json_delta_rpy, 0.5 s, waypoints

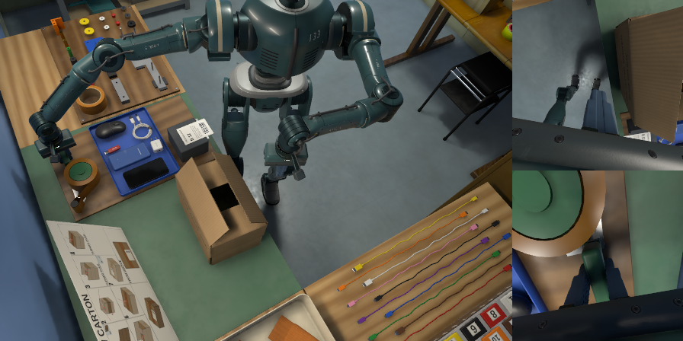R 212 -757 35, -1 0 -100, 43 -90 -1, 22. L 461 -67 300, -1 0 -100, -6 -100 0, 0. Base. Camera 976 -307 1268, -47 15 -87, 13 99 11

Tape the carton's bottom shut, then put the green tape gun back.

{"right": {"position": {"x": 0.0, "y": -0.2, "z": 21.0}, "grip": 0.00}, "left": {"position": {"x": -0.1, "y": 0.0, "z": 0.1}}, "base": {"forward": 0.1, "left": 0.2, "turn_left": 0.0}}
